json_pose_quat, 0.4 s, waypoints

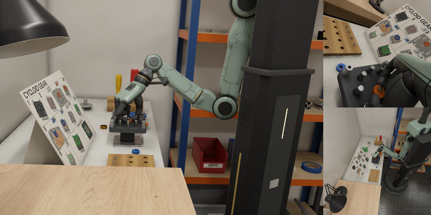R 256 383 81, 2 1 -100, -20 98 1, 12, tips 24 34 129, 23 77 130, 8 53 80, -13 50 71. Base. Camera -864 949 487, 81 -52 -26, -52 -85 7
{"arm": {"position": [0.256, 0.383, 0.081], "rotation": [0.013, -0.098, 0.995, 0.006], "gripper": 0.012, "thumb": [0.024, 0.034, 0.129], "index": [0.023, 0.077, 0.130], "middle": [0.008, 0.053, 0.080], "ring": [-0.013, 0.050, 0.071]}, "base": [0.000, 0.000, 0.000]}

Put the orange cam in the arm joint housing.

{"arm": {"position": [0.256, 0.383, 0.080], "rotation": [0.012, -0.102, 0.995, 0.005], "gripper": 0.015, "thumb": [0.024, 0.032, 0.129], "index": [0.023, 0.078, 0.130], "middle": [0.008, 0.053, 0.081], "ring": [-0.013, 0.049, 0.073]}}
